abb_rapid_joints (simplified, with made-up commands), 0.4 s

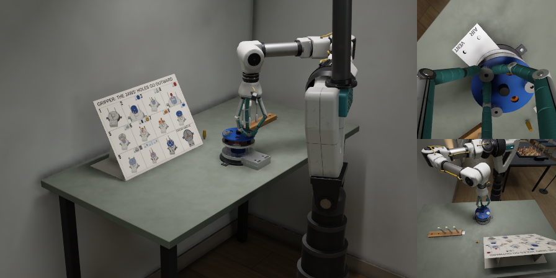R joints 50 90 -47 122 -90 90 -144, 358 -375 117, 0 0 -100, 100 -7 0, 19, tips 0 -17 198, 14 7 198, -12 8 199. Torso joints 305. Base. Camera -204 1749 1043, 29 -87 -40, -95 -32 1
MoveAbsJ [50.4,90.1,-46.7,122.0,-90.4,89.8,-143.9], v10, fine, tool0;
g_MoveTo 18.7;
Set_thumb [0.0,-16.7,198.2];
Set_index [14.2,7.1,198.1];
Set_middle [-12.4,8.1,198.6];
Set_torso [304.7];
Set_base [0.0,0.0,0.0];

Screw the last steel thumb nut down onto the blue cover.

MoveAbsJ [49.2,90.4,-45.8,122.0,-90.4,89.4,-90.0], v20, fine, tool0;
g_MoveTo 4.2;
Set_thumb [1.0,-6.9,195.3];
Set_index [-2.9,-0.9,192.1];
Set_middle [-0.5,3.7,194.7];
Set_base [0.1,0.0,0.0];
